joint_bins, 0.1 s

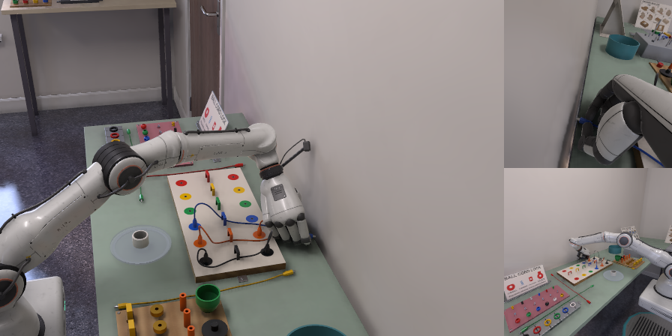R joints -21 56 48 -74 100 109, 830 104 -2, 40 -9 -91, -21 -98 0, 0, tips 24 52 154, 27 78 156, 9 62 99, -14 57 89, -29 57 79. Torso joints 333. Base. Camera 301 -1042 1002, 26 81 -53, 96 -28 4

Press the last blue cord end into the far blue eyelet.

128 127 127 128 130 124 0 128 128 128 128 128 128 128 128 127 128 128 127 128 128 127 128 128 128 128
